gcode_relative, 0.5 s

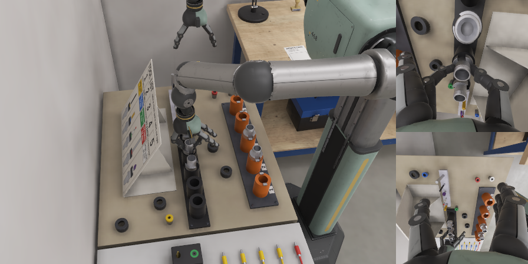R 419 -409 1134, 0 1 -100, -100 1 0, 126, tips 0 -75 145, 23 74 147, 0 74 147, -23 74 147. L 529 -39 975, -6 1 -100, 99 -9 -6, 24, tips 0 23 144, 23 -93 137, 0 -19 145, -23 -94 136. Base. Camera 706 761 1951, -17 -65 -74, -97 24 1

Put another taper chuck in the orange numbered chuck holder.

T2 G91 G1 X0.0 Y-0.4 Z31.4 A0.0 B0.0 C0.0 S9.4
T2 M100 (index) 0.0 4.3 2.4
T2 M100 (ring) 0.0 10.1 5.8
